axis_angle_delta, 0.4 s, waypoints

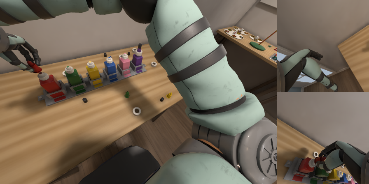R 559 74 156, 0 0 -100, 94 -34 0, 13, tips 13 27 104, 18 52 105, 3 52 105. L 441 389 284, 0 0 -100, -95 -30 0, 81, tips 13 10 103, 18 -89 104, 3 -90 105. Base. Camera 216 -44 407, 38 -42 -82, -53 -83 17

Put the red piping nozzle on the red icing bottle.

right position: 0.0 -0.3 0.0; rotation: -0.45 0.13 -0.88 0.6; gripper: 0.0; thumb: 0.1 0.3 -0.1; index: 0.0 -0.1 0.0; middle: 0.0 -0.2 -0.1
left position: 0.0 0.0 0.0; rotation: -0.42 0.00 -0.91 0.3
base: 0.0 0.0 0.0
